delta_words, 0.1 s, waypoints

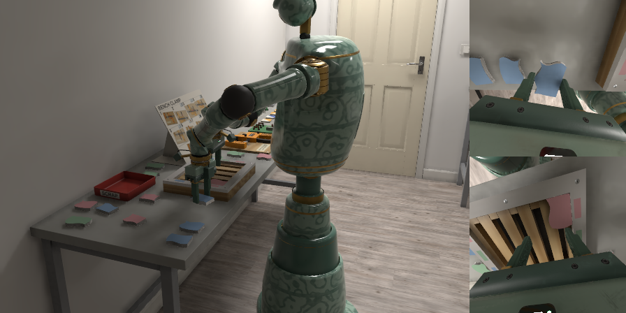R -88 611 1621, -2 100 2, -38 1 -93, 67. L -120 633 1394, 0 100 -1, 57 1 82, 50. Base. Camera 708, 0 33 94, 100 1 0

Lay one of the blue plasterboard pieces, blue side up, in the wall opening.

R left 6 up 3 away 53 ccw 1 tipright 1 L left 14 up 22 away 40 cw 29 close 10 B500500500
